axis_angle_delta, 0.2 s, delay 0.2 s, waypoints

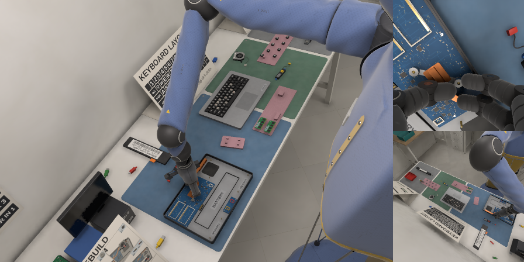R 648 -32 24, 2 -7 -100, 66 -75 7, 3, tips 0 -15 159, 15 13 161, -15 9 159. Base. Camera 207 581 1239, 33 -55 -77, -92 -35 -14

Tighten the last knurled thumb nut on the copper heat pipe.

position: -0.1 0.5 -0.1; rotation: 0.05 0.02 -1.00 48.9; gripper: 0.0; thumb: 0.0 0.3 -0.1; index: 0.0 -0.3 -0.1; middle: 0.0 0.0 0.0
base: 0.0 0.0 0.0
